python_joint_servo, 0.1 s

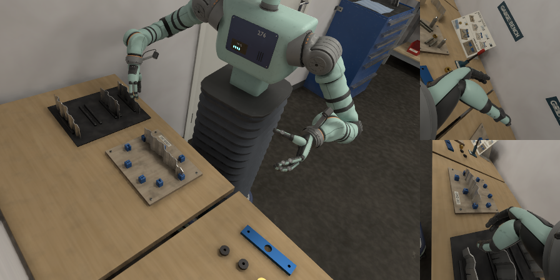R joints -16 50 6 127 -138 79 151, 305 -320 117, -8 12 -99, 88 48 -2, 33, tips 13 16 105, 18 62 105, 4 62 105. L joints -15 38 16 138 59 -47 125, 401 302 323, 64 -76 8, -72 -57 39, 81, tips 13 10 103, 18 -89 104, 3 -89 105. Torso joints 373. Base. Camera 1024 418 854, -66 -34 -68, -58 80 17
right.servo_j([-0.278, 0.880, 0.109, 2.216, -2.404, 1.378, 2.630])
right.gripper.move(0.033)
right.move_thumb(0.013, 0.016, 0.105)
right.move_index(0.018, 0.062, 0.105)
right.move_middle(0.004, 0.062, 0.105)
left.servo_j([-0.255, 0.664, 0.283, 2.404, 1.037, -0.815, 2.185])
left.gripper.move(0.081)
left.move_thumb(0.013, 0.010, 0.103)
left.move_index(0.018, -0.089, 0.104)
left.move_middle(0.003, -0.089, 0.105)
torso.move(0.373)
base.move(0.000, 0.000, 0.000)

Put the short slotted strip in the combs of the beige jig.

right.servo_j([-0.339, 0.831, 0.184, 2.218, -2.418, 1.377, 2.715])
